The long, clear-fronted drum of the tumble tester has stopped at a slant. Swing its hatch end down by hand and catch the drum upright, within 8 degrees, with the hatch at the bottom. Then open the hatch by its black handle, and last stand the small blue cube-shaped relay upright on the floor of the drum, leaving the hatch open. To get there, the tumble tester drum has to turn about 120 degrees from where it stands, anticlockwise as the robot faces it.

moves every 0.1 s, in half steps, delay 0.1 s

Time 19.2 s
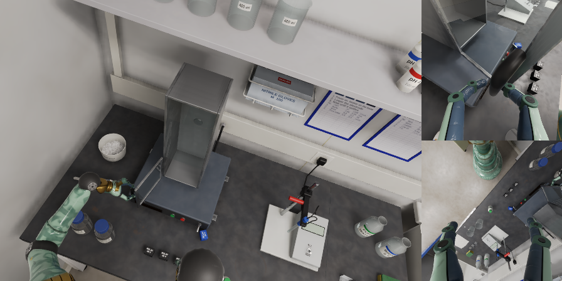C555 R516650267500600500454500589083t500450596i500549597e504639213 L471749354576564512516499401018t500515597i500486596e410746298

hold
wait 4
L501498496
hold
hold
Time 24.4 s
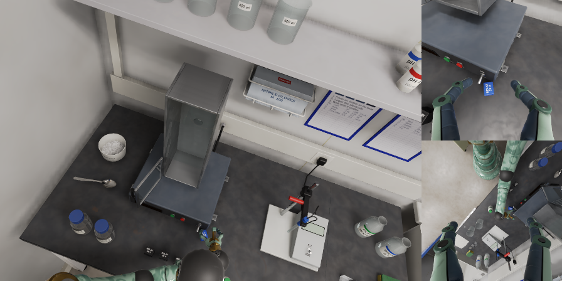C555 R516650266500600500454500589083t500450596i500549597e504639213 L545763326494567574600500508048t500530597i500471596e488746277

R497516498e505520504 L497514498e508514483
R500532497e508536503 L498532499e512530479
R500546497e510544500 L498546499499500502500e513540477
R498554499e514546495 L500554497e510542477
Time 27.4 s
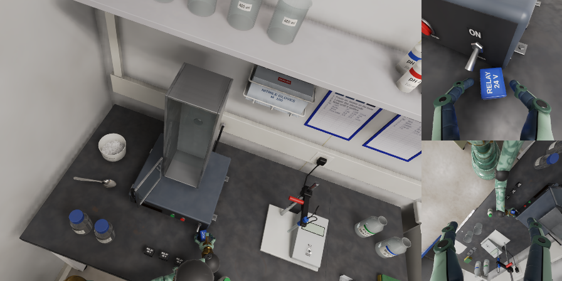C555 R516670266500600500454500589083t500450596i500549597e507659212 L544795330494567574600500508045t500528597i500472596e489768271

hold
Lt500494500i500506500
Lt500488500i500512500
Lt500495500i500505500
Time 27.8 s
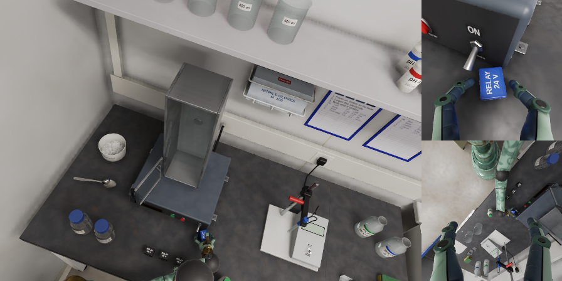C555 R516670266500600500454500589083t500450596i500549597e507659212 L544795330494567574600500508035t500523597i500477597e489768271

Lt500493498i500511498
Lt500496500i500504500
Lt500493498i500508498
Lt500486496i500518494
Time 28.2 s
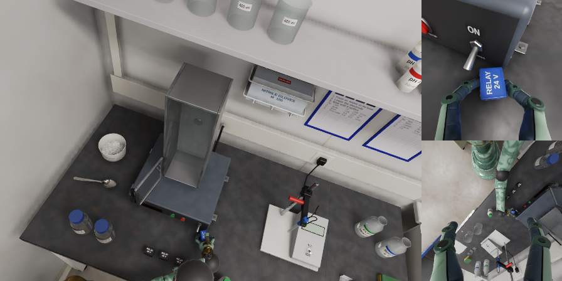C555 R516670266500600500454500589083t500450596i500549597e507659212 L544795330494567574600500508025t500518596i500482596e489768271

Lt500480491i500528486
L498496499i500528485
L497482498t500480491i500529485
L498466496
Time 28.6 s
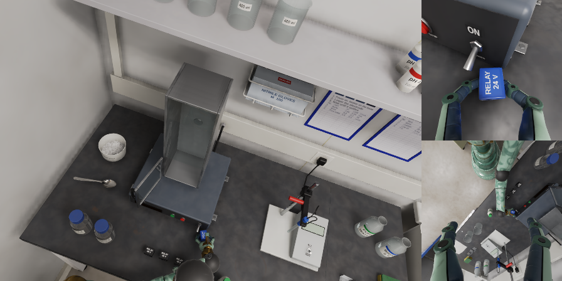C555 R516670266500600500454500589083t500450596i500549597e507659212 L544794330494567574600501508022t500516596i500483596e489768271

L499444492
L499424492
L499416492
L499418492e513486515
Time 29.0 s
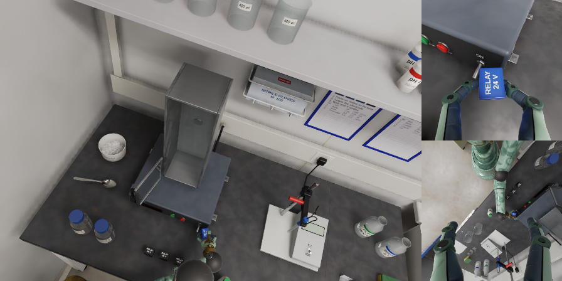C555 R516670266500600500454500589083t500450596i500549597e507659212 L544779328494567574600500508022t500516596i500483596e492766269

L499432492e510488520
L498450493
L498472496
hold
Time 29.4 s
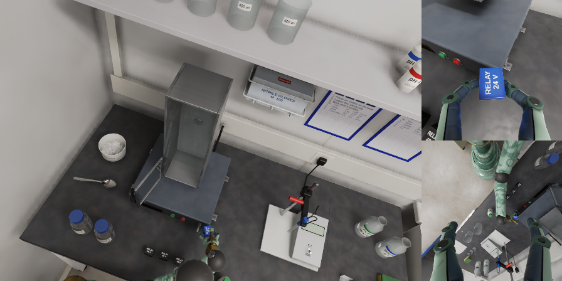C555 R516670266500600500454500589083t500450596i500549597e506659213 L544769327494567574600500508022t500516596i500483596e494764272

hold
hold
L490494510501504498500
L481486521501508498500
L467480535500514500500
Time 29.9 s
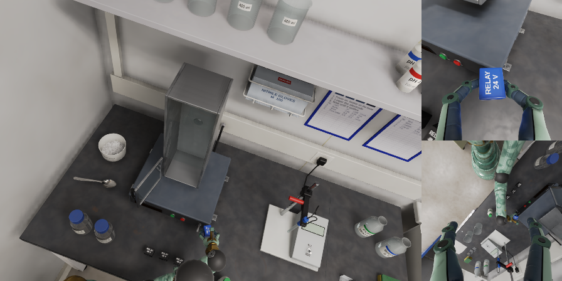C555 R516670266500600500454500589083t500450596i500549597e506659213 L543768329496567574600500506022t500516596i500483596e492765273

L456474550500516500500
L448470564500516500500
L444468573500514500500
L443470577
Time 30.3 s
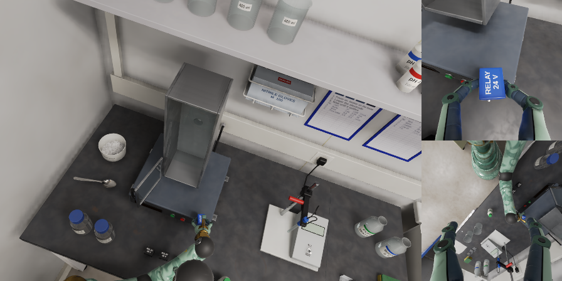C555 R516670266500600500454500589083t500450596i500549597e506659213 L534763341504567574600500495022t500516596i500483596e488768280

L444474578e481492556
L447476578501498498500
L450478578501494498500
L458486577502494501500
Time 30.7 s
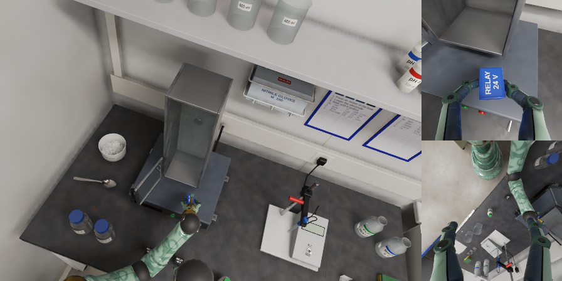C555 R516670267500600500454500589083t500450596i500549597e507659213 L523757358505567574600499494022t500516596i500483596e484766291

L470490575502496501500
L480496571500496500500
L490502568
L496506560
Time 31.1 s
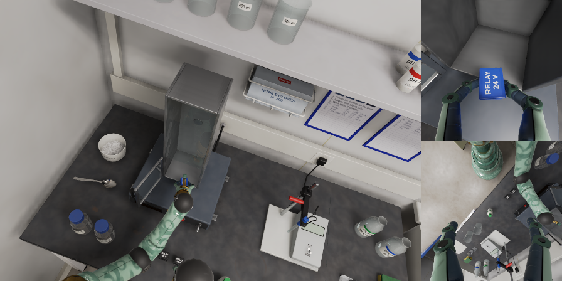C555 R516670267500600500454500589083t500450596i500549597e507659212 L517757375502567574600500497022t500516596i500483596e483760300

L498510552
L501510538
L502510527
L500508513
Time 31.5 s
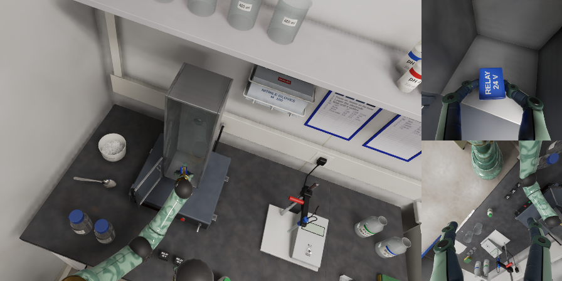C555 R516670267500600500454500589083t500450596i500549597e507659212 L517759385502567574600500498022t500516596i500483596e483755306

L500506503
hold
L500498497
hold
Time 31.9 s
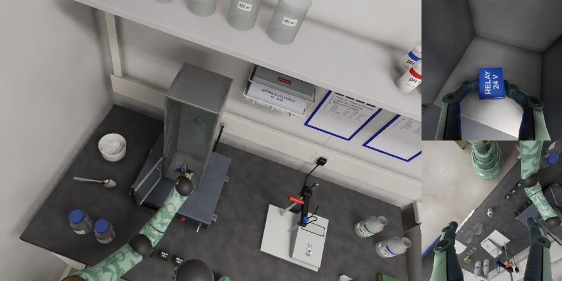C555 R516670267500600500454500589083t500450596i500549597e507659212 L517761387502567574600500497022t500516596i500483596e483754306

hold
hold
hold
L501498496
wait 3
Lt500490497i500516495
Lt500499500i500501500
Lt500502500i500498500
Lt500504500i500496500
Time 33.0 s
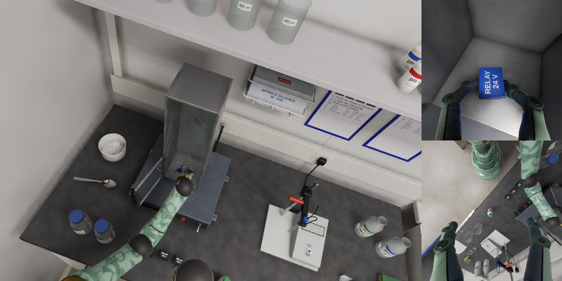C555 R516670267500600500454500589083t500450596i500549597e507659212 L518761387502567574600500497026t500518596i500481597e483754306

Lt500508500i500493500
Lt500508500i500493500
Li500495500
hold
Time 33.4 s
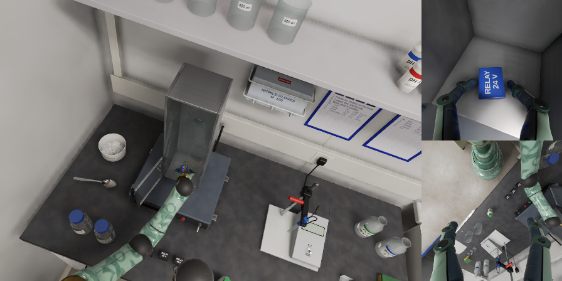C555 R516670267500600500454500589083t500450596i500549597e507659212 L518761387502567574600500497040t500526596i500475597e483754306

L496496492
L493492482
L490484464
L486478446e493528479
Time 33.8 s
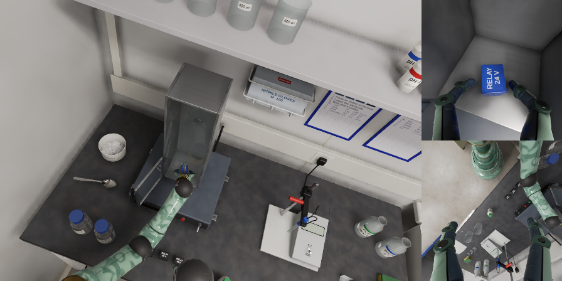C555 R516670267500600500454500589083t500450596i500549597e507659212 L517759383502567574600500497042t500527596i500474596e483757304

L483474434
L483474424
L485472418
L486472413
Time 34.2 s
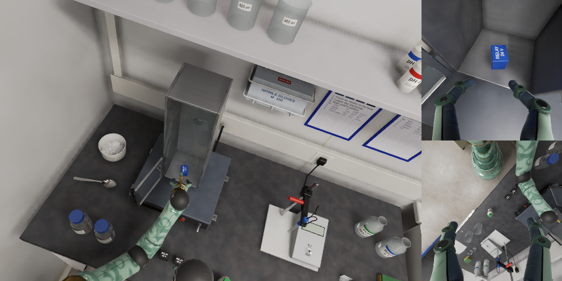C555 R516670267500600500454500589083t500450596i500549597e507659212 L514754368502567575600500497042t500527596i500474596e482764297

L488476425
L492482445
L495488468
hold
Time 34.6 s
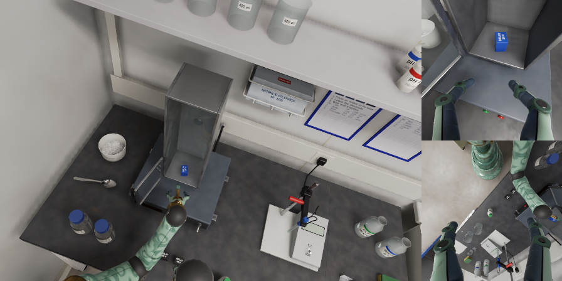C555 R516670267500600500454500589083t500450596i500549597e507659213 L512750356502567575600500497042t500527596i500474596e482767291

hold
hold
hold
hold
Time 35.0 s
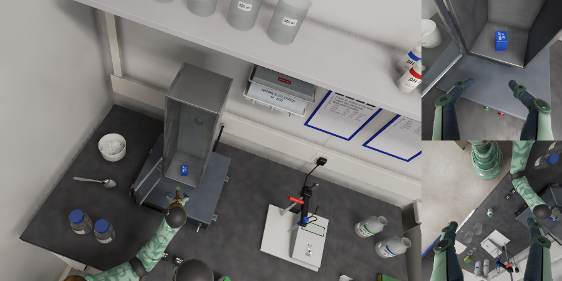C555 R516670267500600500454500589083t500450596i500549597e507659213 L512750356502567574600500497042t500527596i500474596e482767291

hold
L498498496
hold
hold
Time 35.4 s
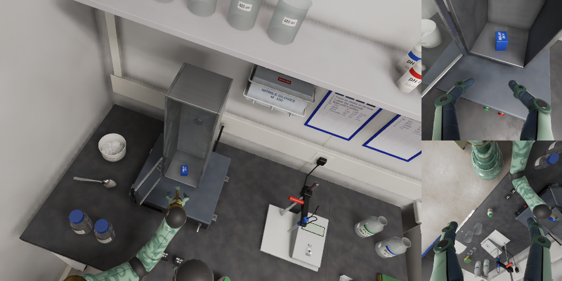C555 R516670267500600500454500589083t500450596i500549597e507659213 L512750356502567574600500497042t500527596i500474596e482767291

done
